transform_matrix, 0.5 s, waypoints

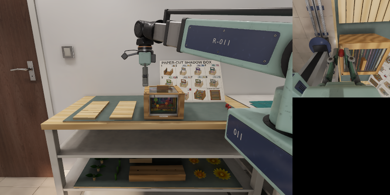R 367 -456 989, 0 0 -100, -3 -100 0, 17. Base. Camera 371 268 1108, -1 -97 -25, -100 1 -1
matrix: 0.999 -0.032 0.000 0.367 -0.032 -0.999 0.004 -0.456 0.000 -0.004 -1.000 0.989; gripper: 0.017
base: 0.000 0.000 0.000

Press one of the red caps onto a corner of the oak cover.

matrix: 0.999 -0.032 -0.001 0.368 -0.032 -0.999 0.003 -0.456 -0.001 -0.003 -1.000 0.976; gripper: 0.000
